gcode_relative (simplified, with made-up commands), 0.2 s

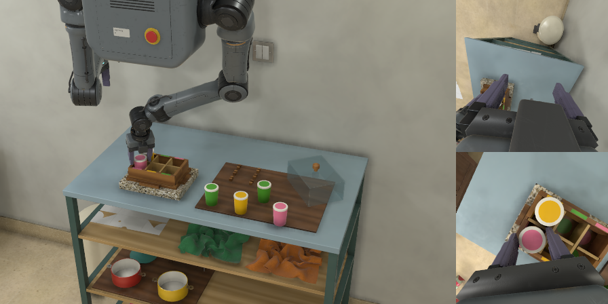R 196 166 111, 26 21 -94, 63 -77 0, 56. L 386 417 277, 1 -1 -100, 100 3 1, 94. Base. Camera -1598 -791 1288, 82 28 -50, 32 -95 0

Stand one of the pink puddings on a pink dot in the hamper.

T1 G91 G1 X-0.4 Y-0.4 Z4.3 A0.0 B0.0 C0.0 S63.2
